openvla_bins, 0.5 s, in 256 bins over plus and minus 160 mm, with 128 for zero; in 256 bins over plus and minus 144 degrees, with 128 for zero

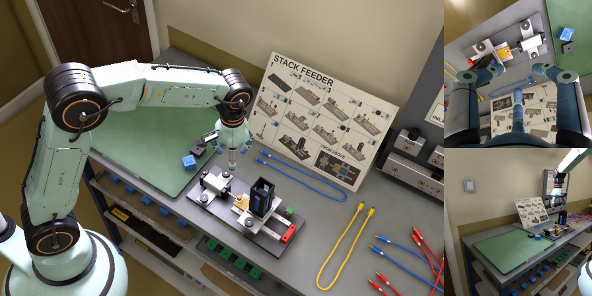R 26 20 1207, 1 60 80, -2 -80 60, 56, tips 0 -36 147, 31 17 146, -31 18 147. Base. Camera 2104, -1 -60 -80

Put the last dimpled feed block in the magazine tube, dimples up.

58 82 165 128 106 98 100 128 128 128 128 128 128 128 128 128 128 128 128
